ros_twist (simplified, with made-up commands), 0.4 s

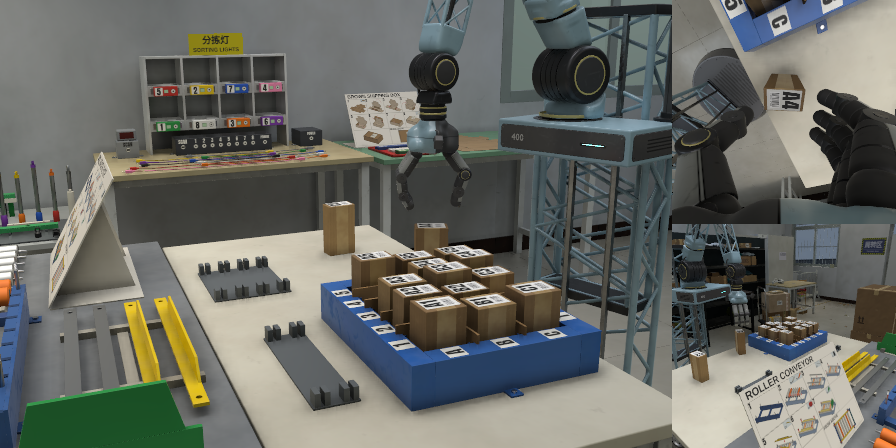R 445 -76 206, 0 0 -100, 76 -65 0, 82, tips 0 -54 176, 30 51 178, 0 52 178, -30 51 178. Camera 1575 1032 548, -59 -77 -25, -79 61 -2

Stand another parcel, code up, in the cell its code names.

twist: {linear: {x: -0.002, y: -0.002, z: -0.042}, angular: {x: 0.01, y: 0.00, z: -0.02}}
gripper: {position: 0.083}
thumb: {thumb_x: 0.000, thumb_y: 0.000, thumb_z: 0.000}
index: {index_x: 0.000, index_y: 0.000, index_z: 0.000}
middle: {middle_x: 0.000, middle_y: 0.000, middle_z: 0.000}
ring: {ring_x: 0.000, ring_y: 0.000, ring_z: 0.000}
